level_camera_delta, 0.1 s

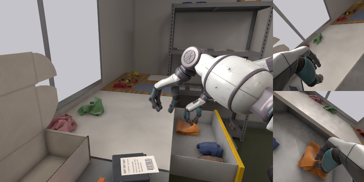R 380 551 1022, 7 100 -3, -98 7 16, 0, tips 17 51 151, 31 69 154, 6 72 155. L 130 307 704, 1 100 0, 86 0 -51, 29, tips 21 -33 153, 30 -83 154, 6 -83 154. Base. Camera 1273, 0 31 95, 100 -1 0

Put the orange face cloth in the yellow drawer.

R502508499t507522491i499486494m501490495 L500500500500500500501t500500500i500500500m500500500 B500500500
